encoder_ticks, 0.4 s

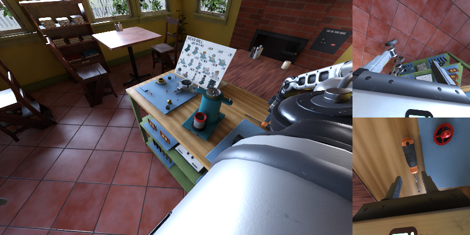R joints 66 105 -116 67 -65 44 -47, 113 -729 854, -1 -13 -99, 1 99 -13, 52. L joints 68 62 -68 124 -96 98 -61, 361 240 1003, -1 0 -100, 87 -50 -1, 110. Torso joints 471. Base. Head -42 47. Camera 102 -53 1344, 51 -45 -73, -67 -74 0
2796,3247,724,2806,1314,2545,1509,52,2827,2751,1277,3456,952,3166,1359,110,471,0,0,2048,1572,2583

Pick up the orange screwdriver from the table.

2795,3245,724,2805,1313,2546,1510,52,2827,2749,1276,3451,951,3165,1356,110,471,-45,0,2048,1571,2583
